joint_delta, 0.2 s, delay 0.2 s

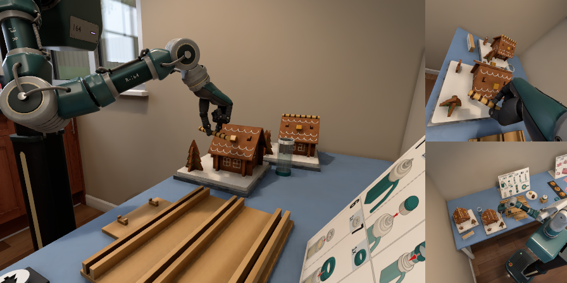R joints 20 21 -22 105 35 -79 -11, 525 -71 169, -1 -1 -100, 77 64 -1, 2, tips 15 35 125, 16 59 126, 7 44 70, -10 41 63, -21 40 57. Torso joints 844. Base. Camera 604 -718 308, -12 96 -25, 99 13 2

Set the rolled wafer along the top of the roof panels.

R703420418283656472298498t500504499i500497499m500500500r500500500l500500500 B500500500
